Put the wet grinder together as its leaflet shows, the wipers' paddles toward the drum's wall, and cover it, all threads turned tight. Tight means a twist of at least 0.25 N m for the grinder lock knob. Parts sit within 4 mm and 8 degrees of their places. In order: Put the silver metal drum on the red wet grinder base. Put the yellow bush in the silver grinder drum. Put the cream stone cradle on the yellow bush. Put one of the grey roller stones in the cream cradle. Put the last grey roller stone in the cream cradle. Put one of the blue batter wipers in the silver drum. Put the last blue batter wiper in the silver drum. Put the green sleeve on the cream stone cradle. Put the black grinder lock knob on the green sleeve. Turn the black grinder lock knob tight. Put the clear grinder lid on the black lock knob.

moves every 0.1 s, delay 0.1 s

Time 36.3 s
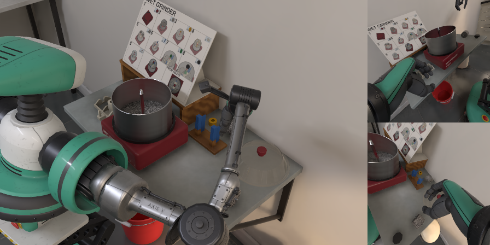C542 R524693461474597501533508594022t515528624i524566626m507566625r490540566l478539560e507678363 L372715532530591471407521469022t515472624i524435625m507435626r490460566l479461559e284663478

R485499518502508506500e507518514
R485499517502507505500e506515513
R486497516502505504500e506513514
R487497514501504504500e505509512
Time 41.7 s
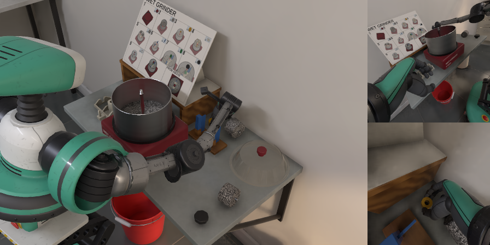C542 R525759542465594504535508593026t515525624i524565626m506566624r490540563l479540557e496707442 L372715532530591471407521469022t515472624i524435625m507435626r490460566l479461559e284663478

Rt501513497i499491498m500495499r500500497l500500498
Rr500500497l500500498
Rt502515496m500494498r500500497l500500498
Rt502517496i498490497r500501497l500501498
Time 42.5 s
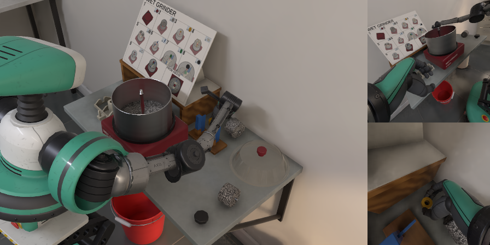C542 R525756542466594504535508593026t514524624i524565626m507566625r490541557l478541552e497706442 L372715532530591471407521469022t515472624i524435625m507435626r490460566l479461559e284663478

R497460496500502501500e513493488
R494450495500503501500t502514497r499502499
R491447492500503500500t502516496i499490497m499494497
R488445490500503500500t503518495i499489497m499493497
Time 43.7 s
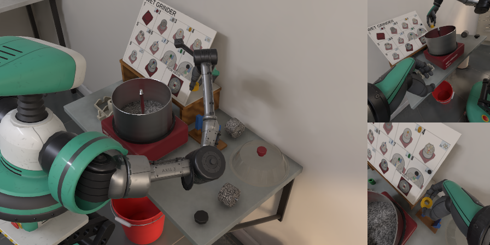C542 R504702527467594511550508586025t515525624i525565626m506566625r490543556l478542551e509697427 L372715532530591471407521469022t515472624i524435625m507435626r490460566l479461559e284663478

R451476482499504501500
R448481484499504501500
R446485486499504501500
R446491489499503500500
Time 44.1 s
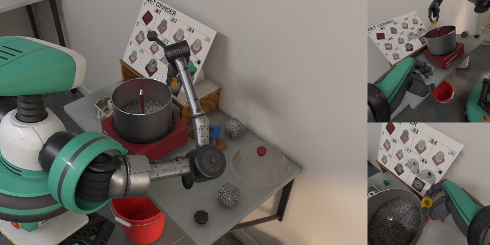C542 R481692519467594513556508582025t515525624i525565626m506566625r490543556l478542551e509696428 L372715532530591471407521469022t515472624i524435625m507435626r490460566l479461559e284663478

R450495492499503500500
R458500496
R466503498500501501500
R477505500500501501500
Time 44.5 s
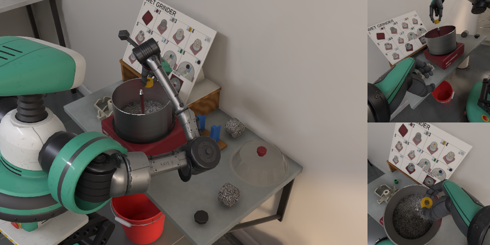C542 R465692517468594514559508581025t515525624i525565626m506566625r490543556l478542551e506696434 L372715532530591471407521469022t515472624i524435625m507435626r490460566l479461559e284663478

R487505500t502513497i498491497m501496499
R494503500e500498501
R498502500
hold
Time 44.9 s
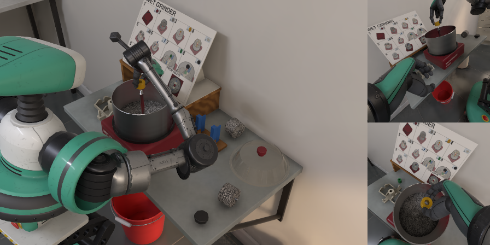C542 R459693517467593514559508580026t515525624i524565626m507566625r490543556l478542551e504696437 L372715532530591471407521469022t515472624i524435625m507435626r490460566l479461559e284663478

R500500500
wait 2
R501503499498500499500
R501507499497500498500
R500510499
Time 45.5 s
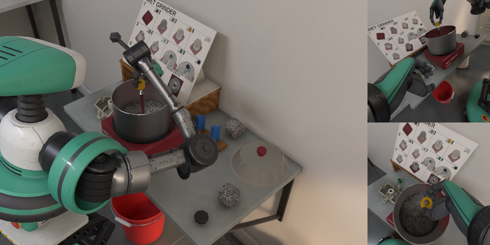C542 R460694517468594513559509580026t515525624i524565626m507566625r490543556l478542551e505696437 L372715532530591471407521469022t515472624i524435625m507435626r490460566l479461559e284663477

R500511500
R500512500
R500512500
R500513500
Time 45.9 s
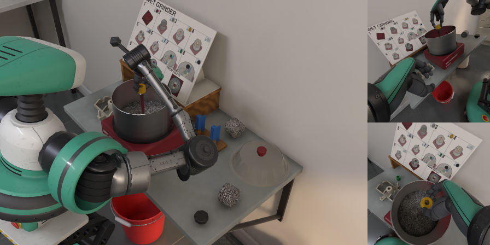C542 R460699517469594512559510580026t515525624i524565626m507566625r490543556l478542551e505698436 L372715532530591471407521469022t515472624i524435625m507435626r490460566l479461559e284663478

R500514500
R500520500
R500527499
R500532500
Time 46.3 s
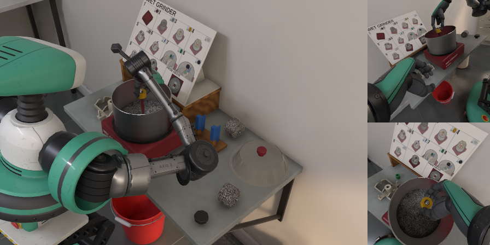C542 R460706517469594512559510580026t515525624i524565625m507566625r490543556l478542551e505703432 L372715532530591471407521469022t515472624i524435625m507435626r490460566l479461559e284663478

R500534500
R500533500
R500530499
R500523500
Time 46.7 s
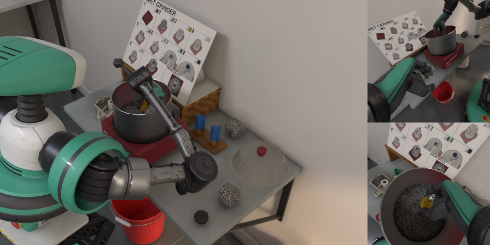C542 R460720517469594512559510580026t515525624i524565625m507566625r490543556l478542551e504709427 L372715532530591471407521469022t515472624i524435625m507435626r490460566l479461559e284663478

R500516500
R500512500
R500509500e501500497
R500505500
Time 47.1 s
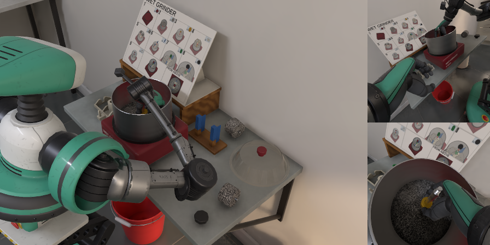C542 R460726517469594512559510580026t515525624i524565625m507566625r490543556l478542551e504711425 L372715532530591471407521469022t515472624i524435625m507435626r490460566l479461559e284663478

hold
hold
hold
Rt501507499i499495499m500498499
R500499500t500501500i500500501m500499500
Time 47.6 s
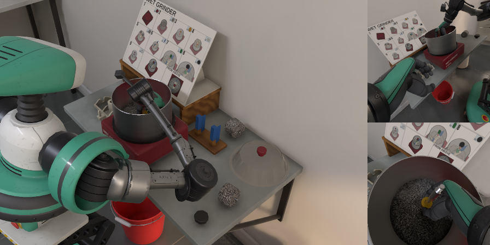C542 R460728517469594512559510580026t515525624i524565625m507566625r490543556l478542551e504711425 L372715532530591471407521469022t515472624i524435625m507435626r490460566l479461559e284663478

Rt500499500i500501500m500501500
Rt500499500i500501500m500502500
Rt500498500i500502499m500503500
R500498500t500498500i500503500m500503500
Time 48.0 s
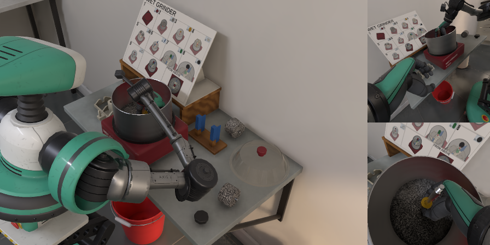C542 R460727517469594512559510580031t514522624i524567626m507568625r490543556l478542551e504711425 L372715532530591471407521469022t515472624i524435625m507435626r490460566l479461559e284663478

R500493499t501494500i500509500m500507500r500498504l501498502
R500485499t501496500r500499504l500499503
R500474500t501498500i499505500r500498507l501498505
R500464500r500500504l500500504
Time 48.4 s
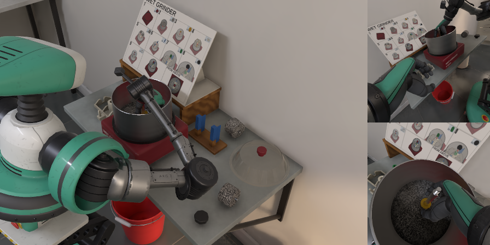C542 R460724517469594512559510580042t515518624i524575626m507575625r490542559l478540554e504710426 L372715532530591471407521469022t515472624i524435625m507435626r490460566l479461559e284663478

R500460500499500500500r500501503l500500502
R500459500r500500502l500500502
R500462500r500500502
R502467498
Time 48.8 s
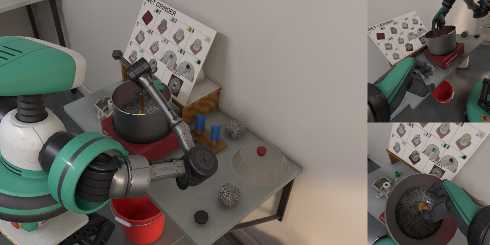C542 R460707517469594511559510580043t515518624i523576626m507575625r490541564l478540558e505703432 L372715532530591471407521469022t515472624i524435625m507435626r490460566l479461559e284663478

R511472493501500499500r500499501l501500501
R522476488502500497500e511487488
R535483483503500496500r500499501e516491474
R546490481503500496500l500499501 L500499499
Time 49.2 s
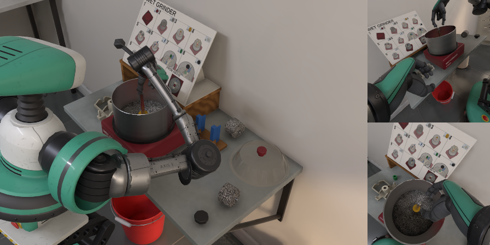C542 R468696513472595514560506580043t515518624i523576626m507575625r490540565l479540559e508697429 L372715532530591471407521469022t515472624i524435625m507435626r490460566l479461559e284663478

R552499480504500495500
R554504482504500494500
R553509485504500493500
R553512489505499493500
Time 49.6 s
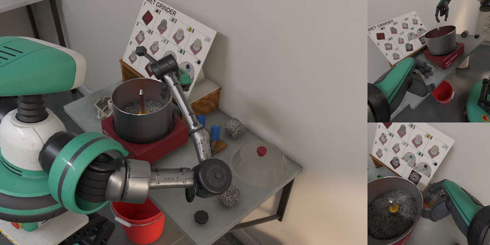C542 R487696506479596518560498580043t515518624i523576626m507575625r490540566l478539560e513698416 L372714532530591471407521469022t515472624i524435625m507435626r490460566l479461559e284663477

R554515491505499493500
R554516493505500494500
R553518496505501494500e499499467
R552520499505500494500e498499473
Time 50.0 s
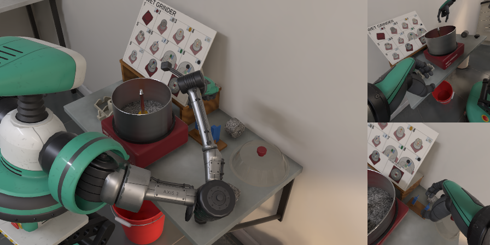C542 R509702503487596524558488580043t515518624i523576626m507575625r490540566l478539560e514699399 L372714532530591471407521469022t515472624i524435625m507435626r490460566l479461559e284663477

R549521501504500494500e498501480
R544522502504500495500
R535522504503500496500
R526520504503501497500
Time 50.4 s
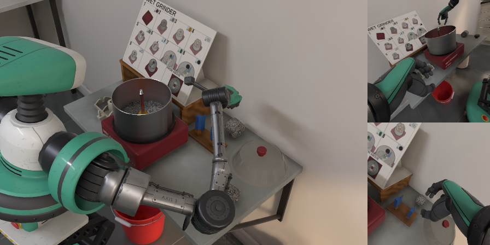C542 R531712504495595530557478580043t515518624i523576626m507575625r490540566l478539560e513700390 L372715532530591471407521469022t515472624i524435625m507435626r490460566l479461559e284663477

R516516503
R509511502
R504506501501500499500
hold
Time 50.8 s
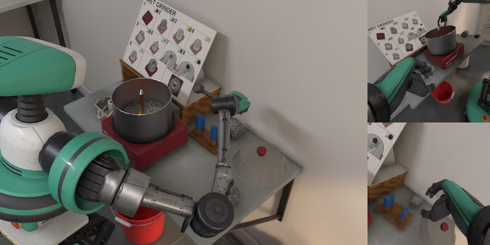C542 R535717505497595532557476579043t515518624i523576626m507575625r490540566l478539560e512702389 L372715532530591471407521469022t515472624i524435625m507435626r490460566l479461559e284663477

hold
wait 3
R500499501
hold
R500499500
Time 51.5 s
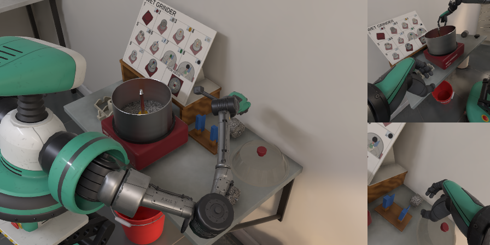C542 R535717505497595532557475579043t515518624i523576626m507575625r490540566l478539560e512702389 L372715532530591471407521469022t515472624i524435625m507435626r490460566l479461559e284663477

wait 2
L500500500
L502501502500501502500
L505504504499502506500
L510506507500503509500
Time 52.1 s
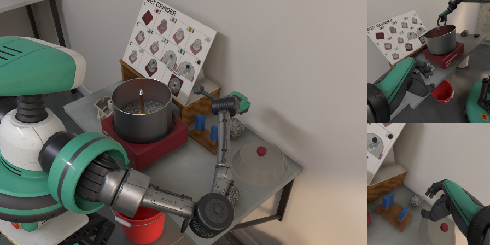C542 R535717505497595532557475579043t515518624i523576626m507575625r490540566l478539560e512702389 L373715533527592470406518470022t515472624i524435625m507435626r490460566l479461559e285662480

L515508511501503512500
L520509514502503513500
L527510517502502513500
L534509520504500511500
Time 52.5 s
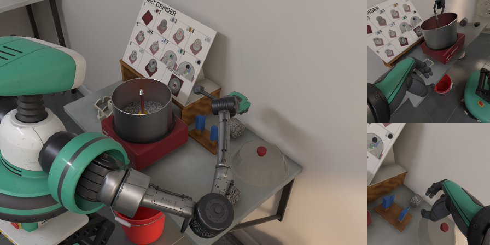C542 R535717505497595532557475579043t515518624i523576626m507575625r490540566l478539560e512702389 L380719538509595471403501475022t515472624i524435625m507435626r490460566l479461559e289664495

L541508522504497508500e522522547
L545505523505493504500e524526542
L547503524504489500500
L545500524503486496500
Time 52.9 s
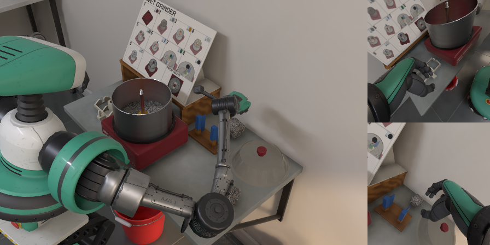C542 R535717505497595532557475579043t515518624i523576626m507575625r490540566l478539560e512702389 L398722548504597475406496467022t515472624i524435625m507435626r490460566l479461559e299675513

L541498525501483493500e523541522
L534497525500481491500e520542514
L525499524498480491500e516540507
L518497523498482491500e513532503
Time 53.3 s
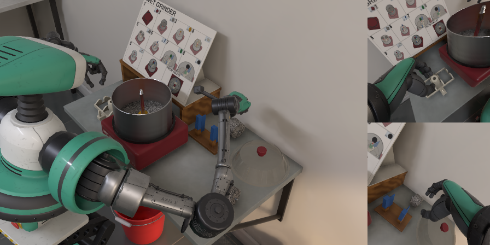C542 R536717505497595532557475579043t515518624i523576626m507575625r490540566l478539560e512702389 L412721557518596477415504447022t515472624i524435625m507435626r490460566l479461559e306688520

L511499519497485492500e510526500
L506500513498489495500e506518499
L502500507499494497500e503509499
hold
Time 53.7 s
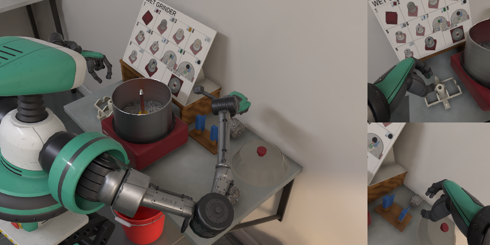C542 R535717505497595532557475579043t515518624i523576626m507575625r490540566l478539560e512702389 L416721564531592478427508432022t515472624i524435625m507435626r490460566l479461559e311700520

hold
hold
L500506500t500502501i500498500m500498500
L500513500t500507501i500492500m500492500
L500523500t500512500i500487500m500487499
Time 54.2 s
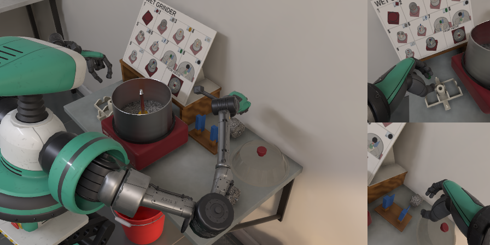C542 R535717505497595532557475579043t515518624i523576626m507575625r490540566l478539560e512702389 L417723564532592478428509432025t515473625i524434625m507433626r490460566l479461559e310701520

L500529500
L500530500
L500526499
L500519500
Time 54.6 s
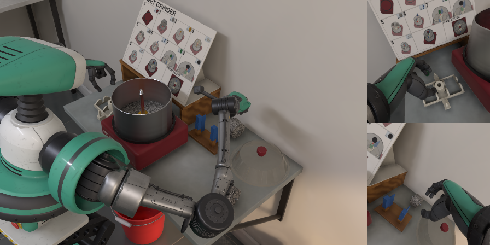C542 R535717505497595532557475579043t515518624i523576626m507575625r490540566l478539560e512702389 L417734564532592478427509432047t515484624i524422625m507422625r490460566l479461559e310703518

L500512500
L500505500
L500502500
L500500500
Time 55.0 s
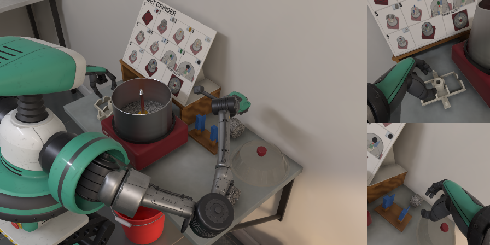C542 R535717505497595532557475579043t515518624i523576626m507575625r490540566l478539560e512702389 L417738564532592478427509432048t515484624i524422625m507421625r490460566l479461559e310704517

hold
hold
L502503498
L504508497
L506514496
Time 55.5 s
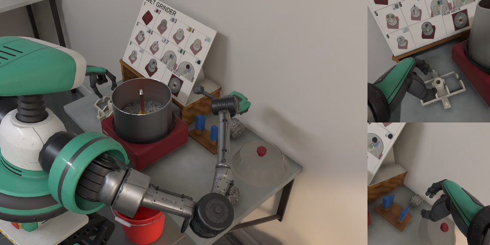C542 R535717505497595532557475579043t515518624i523576626m507575625r490540566l478539560e512702389 L417739564532592478427509432048t515484624i524422625m507421625r490460566l479461559e310705517

L506518495500499500500
L506520495
L505519495t500497500i500503500m500502500
L504516496t500495500i500505500m500504500
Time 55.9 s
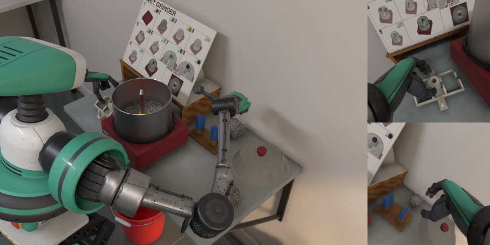C542 R535717505497595532557475579043t515518624i523576626m507575625r490540566l478539560e512702389 L419747562532592479428509431048t515484624i524422625m507421625r490460566l479461559e312709516

L502512497t500495500i500505500m500504500
L501506498t500496500i500505500m500504500
Lt500496500i500505500m500504500
Li500505500m500504500
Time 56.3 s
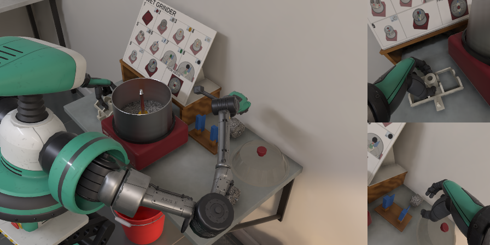C542 R535717505497595532557475579043t515518624i523576626m507575625r490540566l478539560e512702389 L420751561532592479428509431037t515479624i524427625m507426625r490460566l479461559e312711516

Lt500496500i500506500m500504501
Lt500501500i500506500m500504501
Li500503500m500505500
Li500500499m500506500
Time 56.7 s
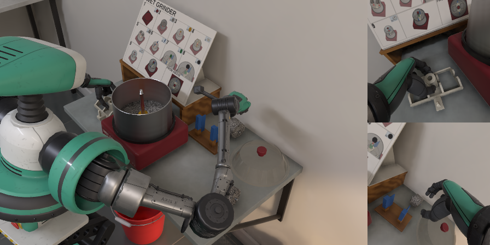C542 R535717505497595532557475579043t515518624i523576626m507575625r490540566l478539560e512702389 L420751561532592479428509431030t515477624i524433626m507431626r490460566l479461559e312711516

Lm500506500
Lt500498500i499502500m500501500
Lt501489498i499506499m500503498r500500499l500500499
Lt502482496i499509498m499506496r500500497l500500497
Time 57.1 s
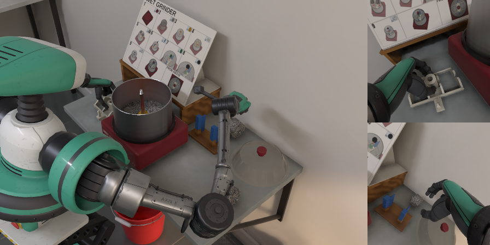C542 R535717505497595532557475579043t515518624i523576626m507575625r490540566l478539560e512702389 L420751561532592479428509431029t515479625i524435625m507435626r490460566l479461559e312711516

Lt501482496m499507497
Lt501484496i499508498r500500497l501500497
Lr500500497
Lr500500497l501499498
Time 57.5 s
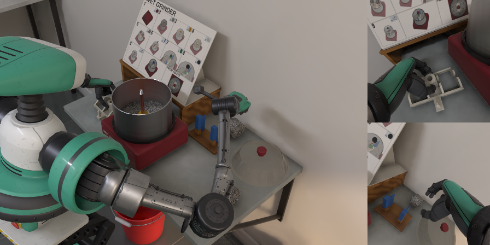C542 R535717505497595532557475579043t515518624i523576626m507575625r490540566l478539560e512702389 L420751561532592479428509431026t515477624i524435625m506435625r490460562l479461555e312711516

Lr500500497l500500498
L500498500
L500492500r500499497l500500498
L500483500
L500469500
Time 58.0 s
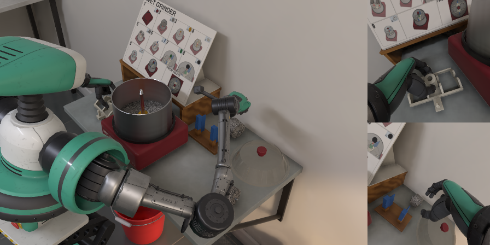C542 R535717505497595532557475579043t515518624i523576626m507575625r490540566l478539560e512702389 L420750561532592479428509431026t515477624i524435625m506435625r490460559l479461553e312710516

L499457500t502484496i498509497m500508497r499499499l500499499
L499447500t502481496i498510497m500509497
L500443499t502479495i498511497m500510496r500499499l500499499
L500440500t502478494r500499499l500499499
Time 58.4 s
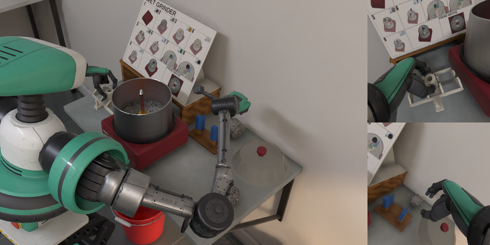C542 R535717505497595532557475579043t515518624i523576626m507575625r490540566l478539560e512702389 L420731561532592479428509431026t515477624i523436625m506436625r490458557l478459551e312704519

L501440499
L503440497i499511496r500499499
L506442493500500501500
L510443488
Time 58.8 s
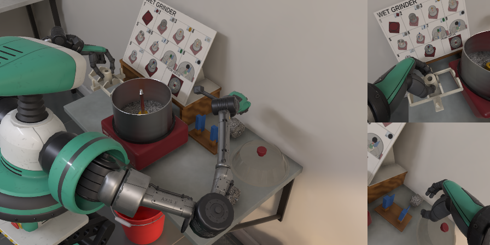C542 R535717505497595532557475579043t515518624i523576626m507575625r490540566l478539560e512702389 L421710561532592479428509431025t514476624i524436625m506436625r490458556l478458551e316701524

L515446482
L522452475
L528459469
L533469463500500500500
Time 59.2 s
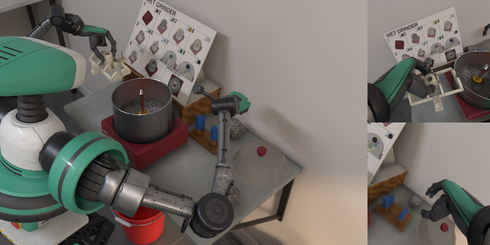C542 R535717505497595532557475579043t515518624i523576626m507575625r490540566l478539560e512702389 L428686552531593479428508431025t514476624i524436625m506436625r490457556l478458550e333697533

L535478459
L537488457
L538495456500499500500
L537503458
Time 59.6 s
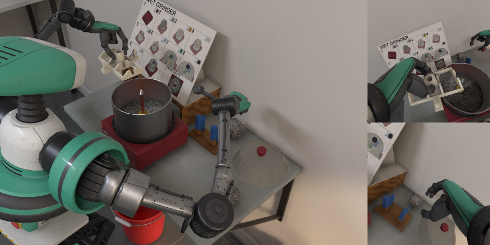C542 R535717505497595532557475579043t515518624i523576626m507575625r490540566l478539560e512702389 L441679538531593479428508431025t514476624i524436625m506436625r490457556l478458550e346694537

L534507461
L527512468
R499499500 L520513476
L513512485
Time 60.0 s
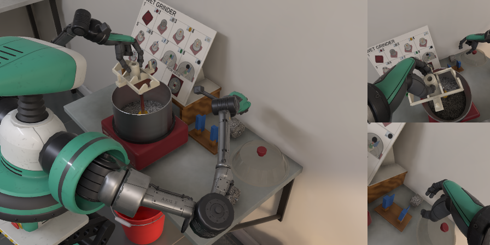C542 R536717505497595532557475579043t515518624i523576626m507575625r490540566l478539560e512702389 L456682521531593479429508430025t514476624i524436625m506436625r490457556l478458550e363694537

L507509491
L503505496
L500502499
L500500500
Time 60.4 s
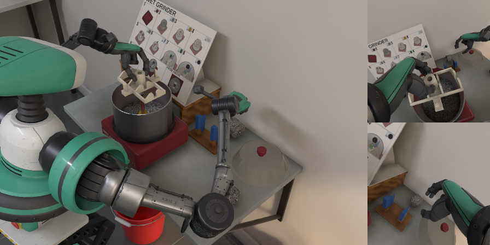C542 R535717505497595532557475579043t515518624i523576626m507575625r490540566l478539560e512702389 L459686518531593479429508430025t514476624i524436625m506436625r490457556l478458550e364696536

hold
hold
L499503500500498501500t504478494i498511497
L499507501500496502500
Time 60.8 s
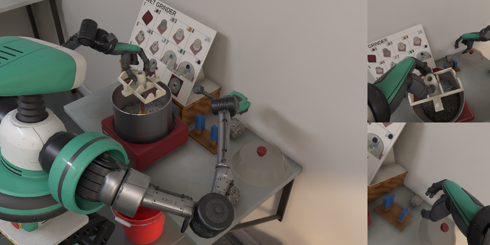C542 R535717505497595532557475579043t515518624i523576626m507575625r490540566l478539560e512702389 L459686518531593479429508430025t514476624i524436625m506436625r490457556l478458550e364696536

L499510501500496502500
L499511501e495502500
L499512500e493503500
L500512500
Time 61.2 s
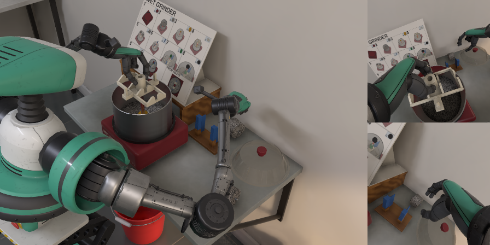C542 R535717505497595532557475579043t515518624i523576626m507575625r490540566l478539560e512702389 L459690518530593480432506427025t515476624i524436625m506436625r490457556l478458550e363696536

L500513500
L500515500
L499522500
L500528500
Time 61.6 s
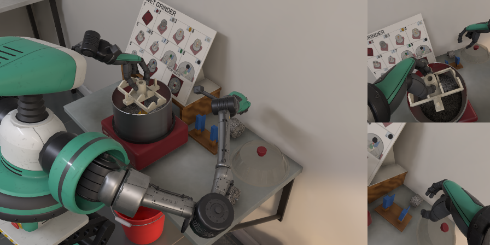C542 R535717505497595532557475579043t515518624i523576626m507575625r490540566l478539560e512702389 L459697518530593480432506427025t515476624i524436625m506436625r490457556l478458550e361699536

L500533500
L500532500
L500527500
L500520500
